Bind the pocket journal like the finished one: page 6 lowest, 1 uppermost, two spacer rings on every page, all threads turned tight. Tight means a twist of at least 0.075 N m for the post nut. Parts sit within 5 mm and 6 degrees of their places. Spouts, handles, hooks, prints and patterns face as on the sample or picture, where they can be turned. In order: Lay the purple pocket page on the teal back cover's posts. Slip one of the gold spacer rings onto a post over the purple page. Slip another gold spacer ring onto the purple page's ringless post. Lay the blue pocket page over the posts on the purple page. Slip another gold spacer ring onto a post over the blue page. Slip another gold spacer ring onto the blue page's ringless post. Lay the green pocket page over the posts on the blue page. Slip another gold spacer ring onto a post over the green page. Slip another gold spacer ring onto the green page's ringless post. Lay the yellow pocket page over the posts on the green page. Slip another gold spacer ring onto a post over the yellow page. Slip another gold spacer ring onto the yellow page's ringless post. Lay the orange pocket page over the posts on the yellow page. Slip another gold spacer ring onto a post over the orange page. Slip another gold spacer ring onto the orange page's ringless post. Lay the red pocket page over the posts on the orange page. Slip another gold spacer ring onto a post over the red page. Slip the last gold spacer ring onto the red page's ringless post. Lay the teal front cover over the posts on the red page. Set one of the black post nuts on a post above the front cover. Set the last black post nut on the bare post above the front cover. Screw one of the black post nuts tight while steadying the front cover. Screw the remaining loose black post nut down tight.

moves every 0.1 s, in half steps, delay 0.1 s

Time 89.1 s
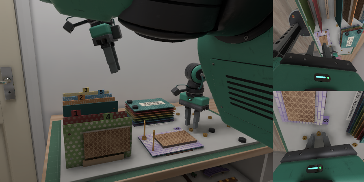C514 R551584434500600500442500581028e642508440 L476520392531595498508499600028e405468315

L472456477496498490500
L483472486499498493500
L495488494
hold
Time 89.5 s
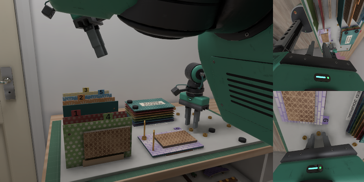C514 R551584434500600500442500581028e641507440 L470511388537593498506499600028e404469308

hold
hold
hold
hold
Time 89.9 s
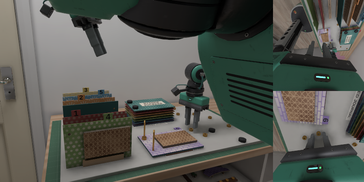C514 R551584434500600500442500581028e641507440 L470511388537593498506499600028e404468308

hold
R504498499 L504498499
hold
R503500500
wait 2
